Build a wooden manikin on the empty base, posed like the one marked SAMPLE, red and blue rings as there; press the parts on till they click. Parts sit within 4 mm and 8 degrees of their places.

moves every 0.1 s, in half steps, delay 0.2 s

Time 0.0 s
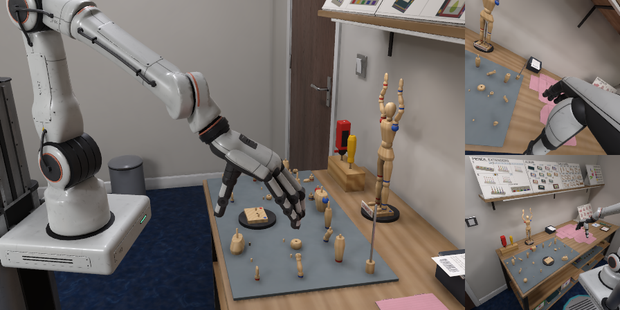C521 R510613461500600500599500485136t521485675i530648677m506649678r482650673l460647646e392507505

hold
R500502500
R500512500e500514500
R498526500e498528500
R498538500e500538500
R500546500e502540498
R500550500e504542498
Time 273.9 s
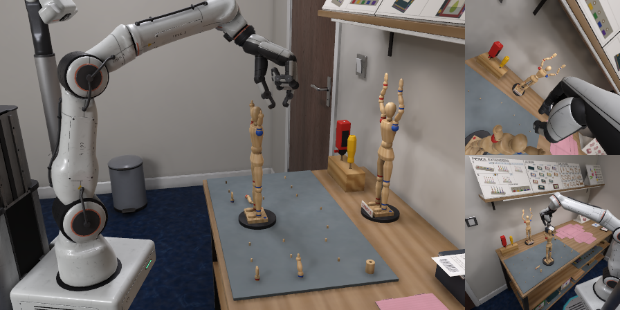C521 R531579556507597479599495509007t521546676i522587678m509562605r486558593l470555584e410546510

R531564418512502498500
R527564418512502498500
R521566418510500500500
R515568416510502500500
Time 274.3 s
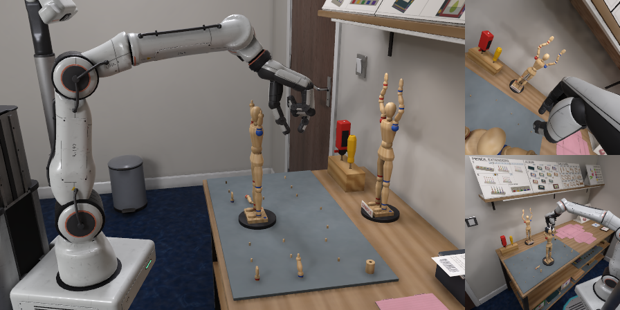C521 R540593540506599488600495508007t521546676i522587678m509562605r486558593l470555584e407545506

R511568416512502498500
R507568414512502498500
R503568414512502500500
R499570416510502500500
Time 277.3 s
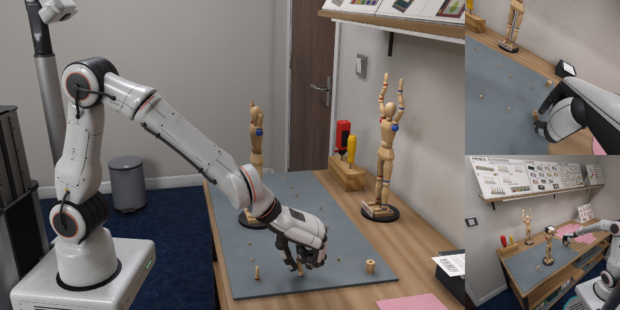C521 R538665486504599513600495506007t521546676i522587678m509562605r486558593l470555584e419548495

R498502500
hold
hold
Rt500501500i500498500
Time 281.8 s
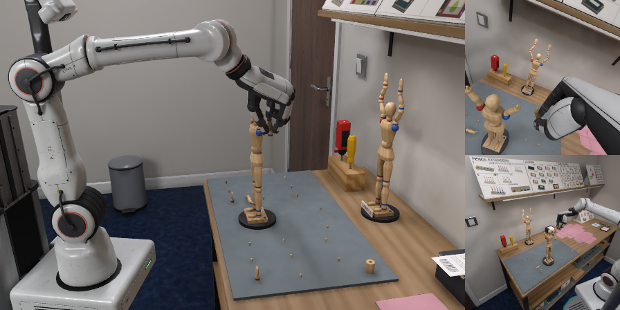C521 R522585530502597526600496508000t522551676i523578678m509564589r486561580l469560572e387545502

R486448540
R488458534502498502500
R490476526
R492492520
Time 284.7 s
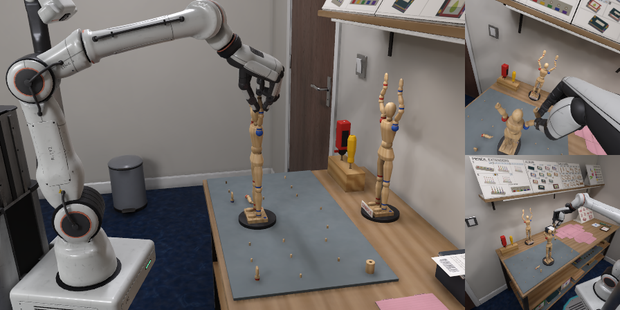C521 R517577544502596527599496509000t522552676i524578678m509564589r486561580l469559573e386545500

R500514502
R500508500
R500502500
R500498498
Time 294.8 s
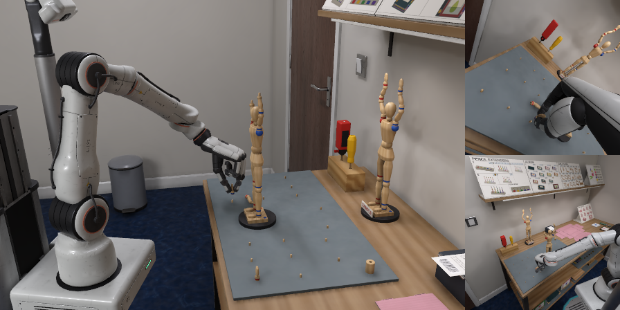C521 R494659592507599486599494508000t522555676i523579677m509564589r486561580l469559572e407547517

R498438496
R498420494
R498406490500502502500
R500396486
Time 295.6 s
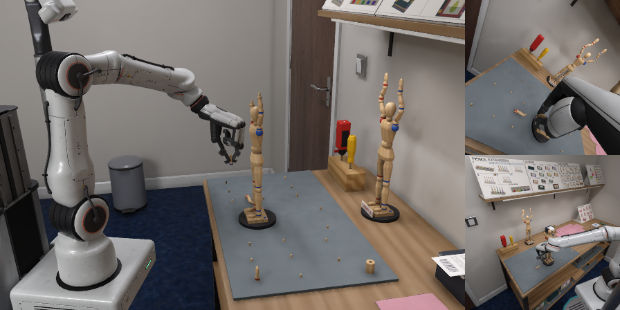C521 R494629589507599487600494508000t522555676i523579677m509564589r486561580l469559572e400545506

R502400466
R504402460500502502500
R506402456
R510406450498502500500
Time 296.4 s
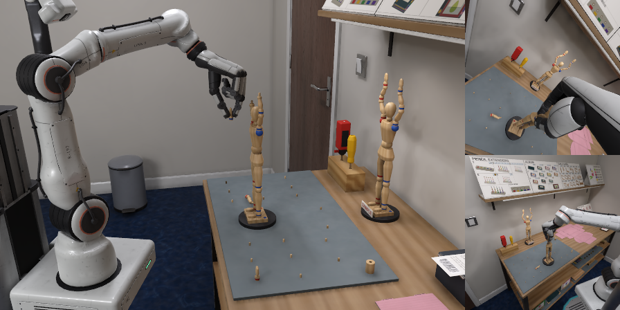C521 R496586573506599487600494505000t522555676i523579677m509564589r486561580l469559572e393545497

R539428438
R544438442
R544448448500502500500
R544458458
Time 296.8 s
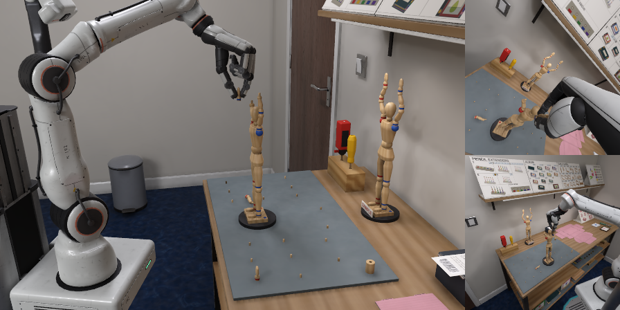C521 R503569560506599487600495504000t522555676i523579677m509564589r486561580l469559572e394545499

R540470466
R532482474498502498500
R524492482
R514504490
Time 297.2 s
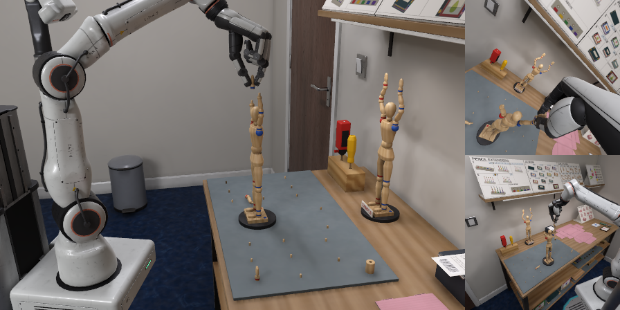C521 R512559551505599487600496503000t522555676i523579677m509564589r486561580l469559572e399545503

R504512494
hold
hold
R498498498
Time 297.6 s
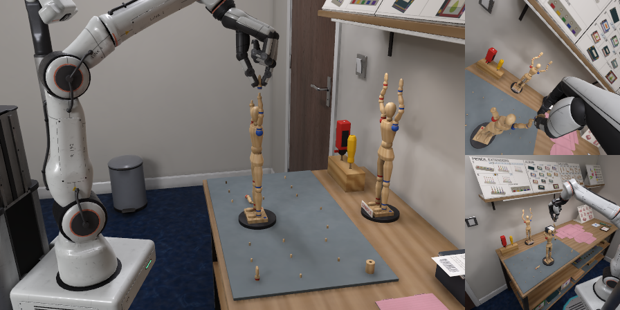C521 R516560549505599487600495502000t522555676i523579677m509564589r486561580l469559572e401545504

hold
R498500498
R498502498500502500500
R500506498500506500500
R500508498
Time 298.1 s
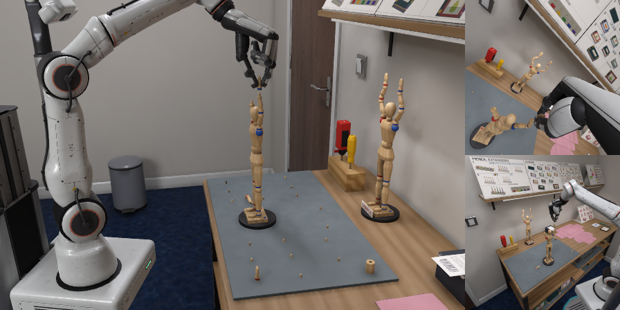C521 R516560549506599487600495502000t522555676i523579677m509564589r486561580l469559572e400545504

R498508498
R498506498
R498508498
hold
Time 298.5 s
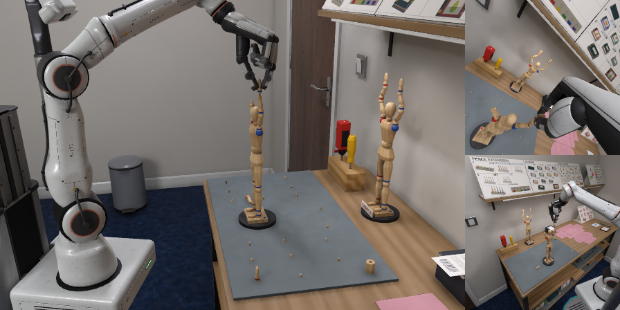C521 R516562549505599486600495500000t522555676i523579677m509564589r486561580l469559572e400545504

hold
hold
R500500498t501511497i501489497m500499501r500499501l501500501
R500502498t502519493i503482493
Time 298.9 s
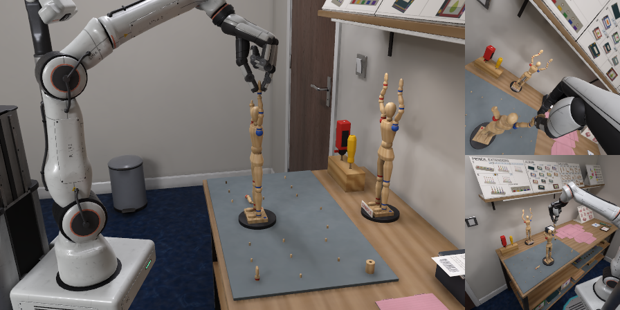C521 R516563549505599486600495500000t522555676i523579677m509564589r486561580l469559572e399545503

R498504498t502520492i503480492
R498504498t503520492m500500499r500501499
R498506498t503520493l500500499
R500510496m500501499
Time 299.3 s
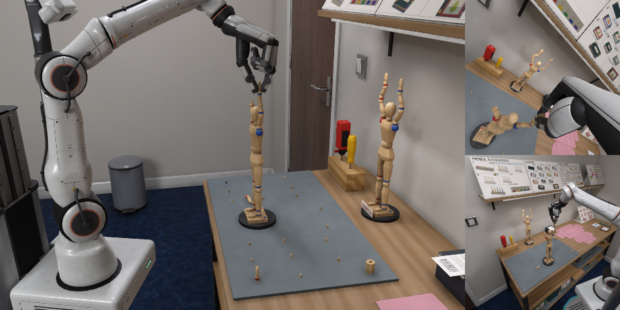C521 R516564549505599486600495500000t521555676i523578677m509563590r486560581l469559573e399545503

R500516496
R500520498
R500520498
hold
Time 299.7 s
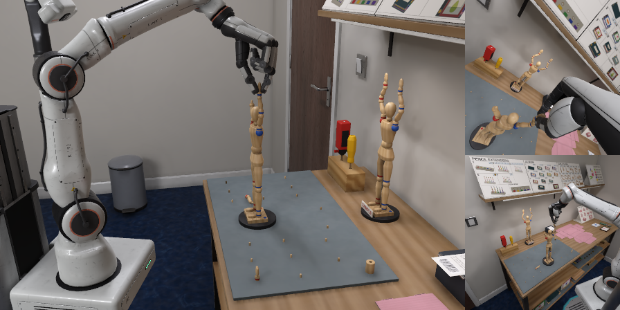C521 R516565549506599487600494500000t521556676i523577677m509564589r486561580l469559572e399545503

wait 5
R500512498
R500508498
R500502498
R500498498
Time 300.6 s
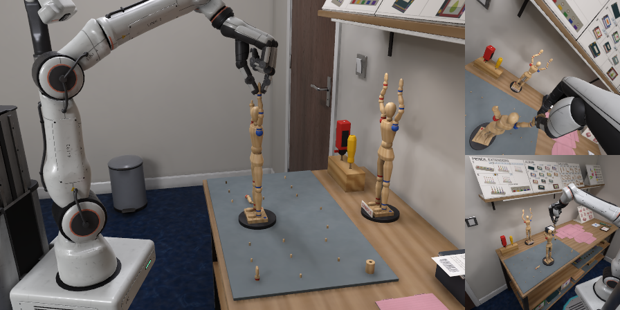C521 R516565549506599487600494500000t521556676i523577677m509564589r486561580l469559572e398545503

hold
hold
hold
hold
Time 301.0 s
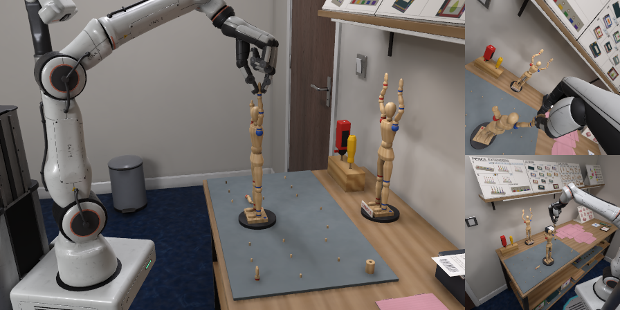C521 R516565549505599486600495500000t521555676i523577677m509564589r486561580l469559572e399545503

Rt502515495i503485495
Rt501505498i501495498
Rt500499500i500501500
Rt500499500
Rt500499500i499502500
Rt500498500i499502500
Rt500495500i499505500m500499502r500499502l500499502
Rt500494500i499506500m500501505r500500505
Rm500499507r500499506l501497507
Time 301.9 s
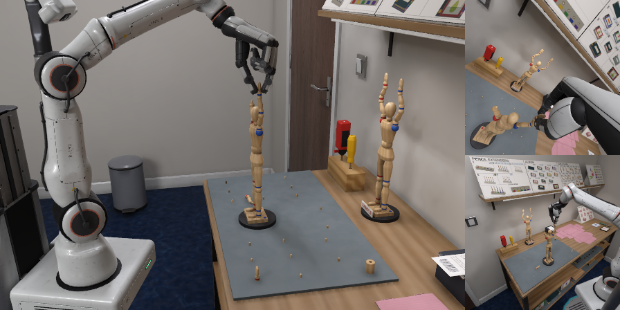C521 R516565549505599486600495500000t521552676i523581678m509564589r486561580l469559572e399545503

Rm499498511r500499504l501499504
Rr500495506l502497505
Rm500500503r500497507l501498504
Rm500500503r500499506
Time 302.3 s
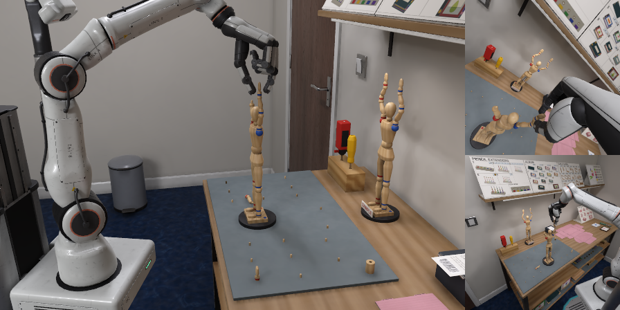C521 R516565549505599486600495500006t521547676i522586678m509562600r486559586l469557578e399545503

Rl500500502
Rt500500501l500501502
Rm500500502
Rm499500501l501501502
Rm499500501
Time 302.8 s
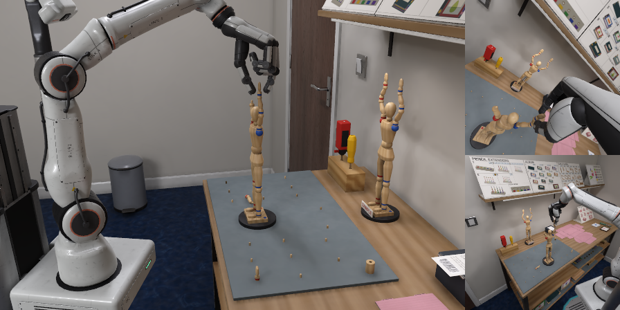C521 R516565549505599486600495500006t521546677i522586678m509562604r486557593l470555583e399545503

R498492498i500500501
R498484498
R498474498i501500500
R500466498
R500460498
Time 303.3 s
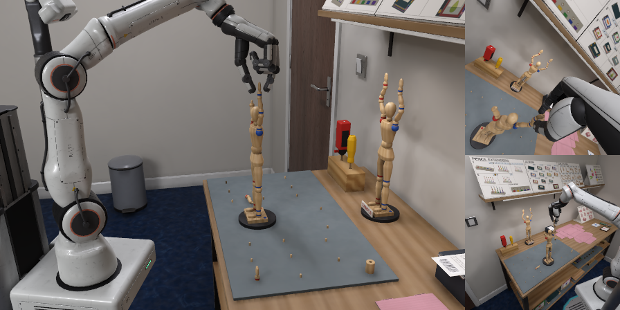C521 R516563549505599486600495500006t521547677i522587679m508562605r486557594l470556585e399545504

R498460498
R498468498
R498478498
hold
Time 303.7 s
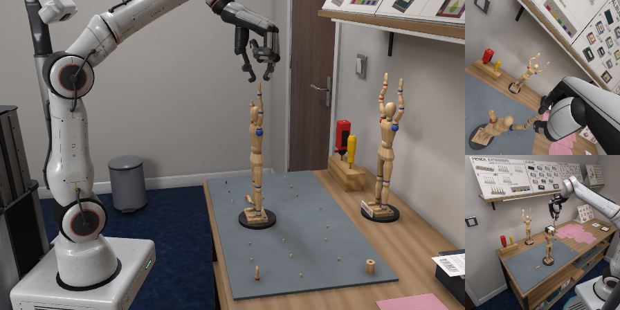C521 R516555549505599486600495500006t521547677i523586678m508562606r486557594l470556585e403545506

R500496498
hold
hold
hold
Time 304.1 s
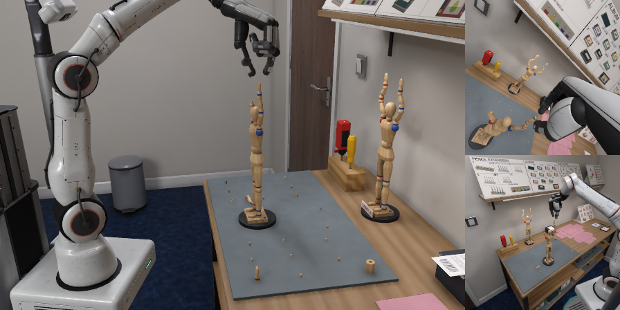C521 R516552549505599486600495500006t521547677i523586678m508562606r486557594l470556585e405545507

Rt500493501i498510502
Rt500475504i498530504
Rt500454502i499546501
Rt500451497i500546496
Rt501465494i500530494m501500500
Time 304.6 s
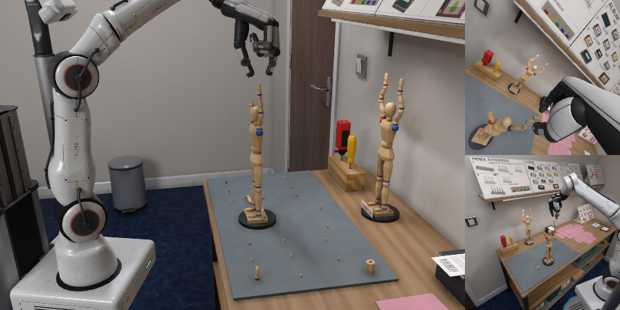C521 R516552549505599486600495500023t521536679i522600681m508562606r486557594l470556585e405545507

hold
hold
hold
hold
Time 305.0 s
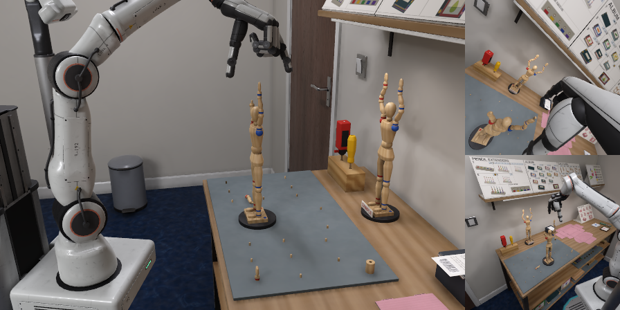C521 R516552549505599486600495500097t522486676i521647676m509562606r486557594l470556585e405545507

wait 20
R498486498t500511501i500488502
R496472500500502500500t500516501i500482502
R490458510t499516501i500483501
R486452522498504500500t499513500i500487500
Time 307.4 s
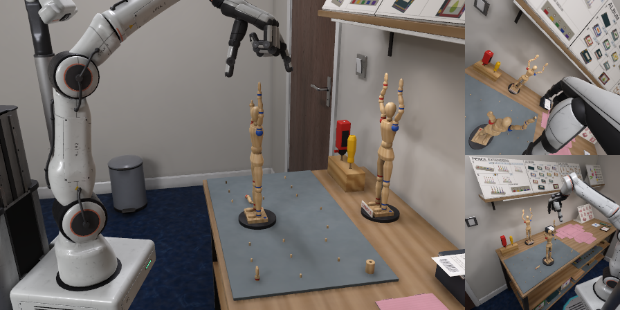C521 R516551549505599486600495500094t522488676i521644677m509562606r486557594l470556585e406545507

R476456540498506502500t500514500i500487500
R466470560498506502500t500513500i500487500
R457488576498508504500t500512500i500487493
R451506584498510504500t500510495i500488485
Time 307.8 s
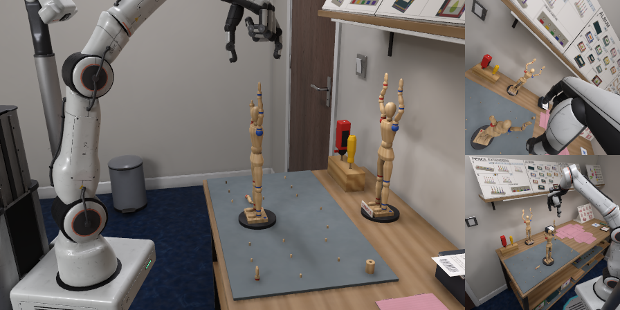C521 R513542554505599486600495496062t521509676i522622678m509562606r486557594l470556585e413547514

R451522590500512506500t500510489i502488481
R453534588500514506500t501508484i502490487
R455546584500514506500t500503491i502490494
R457554580500512506500t501505490i501491499
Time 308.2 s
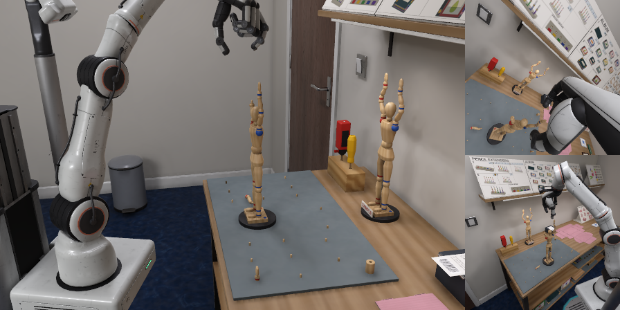C521 R503542573503599485599496489036t521525671i522603662m509562606r486557594l470556585e418550525

R461560574502512506500t502509493i501495500
R463566572502510506500t502511495i501495500
R465572568502508506500t501509498i500496500
R469578564502508504500t501506500
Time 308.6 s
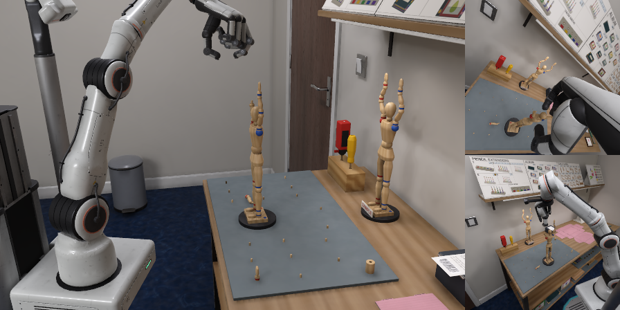C521 R494553591498599486598498478022t523533656i524592657m509562606r486557594l470556585e417553534

R472582558502506502500t500502500
R476584554504504502500t500502500i500499500
R480588546504500502500t500503500
R486592538504498500500t500500499i500498499
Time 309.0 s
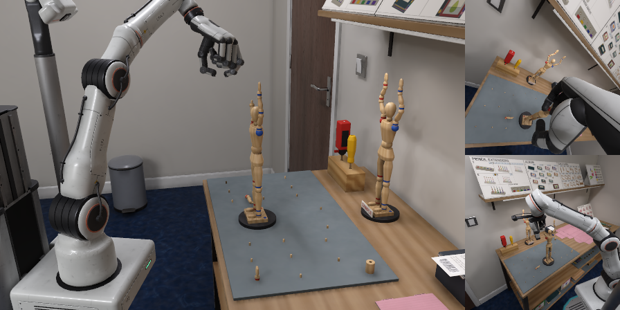C521 R487570606495599486596501473011t524542655i525588657m509562606r486557594l470556585e415554537

R492596530506494498500t501504498i501494498m500500497r500500498l500500498
R498600524506492498500t500501500i500499500m499500500r499500500l500499500
R504602514506490498500t500505499i500497499m500500498r500500498l500500498
R510602504506488498500t500500501i500503501m500500502r500500501l500500501
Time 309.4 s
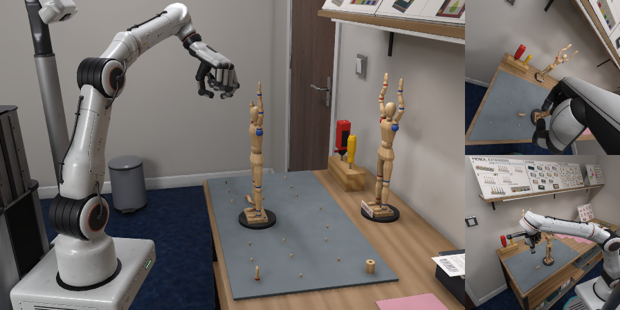C521 R483591615495599488597501474008t524544654i525586656m509562605r486557593l470556584e412552535

R516602492506486496500
R522598484508484496500
R526596474508484496500
R530592466506484496500
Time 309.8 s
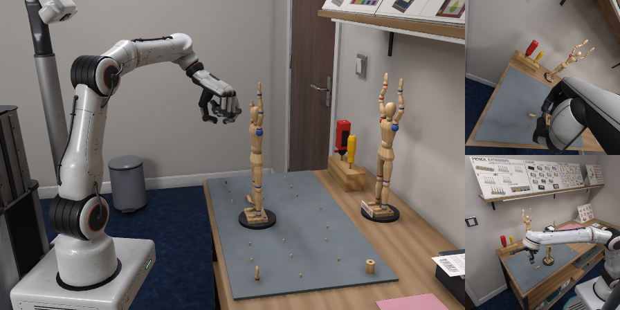C521 R486614617497599489598501482006t525547654i525587656m509562605r486557593l470555584e410550530

R536590458506484496500
R540586454506484496500
R544582448506484498500
R544576444506484498500
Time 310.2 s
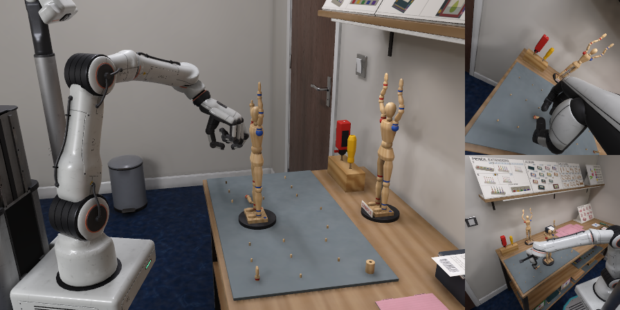C521 R492636611500600492600500495007t525546654i526587657m509562606r486557594l470555585e409548524

R544568444506486498500
R542562446506490498500
R536554452506492498500
R530544458504494500500
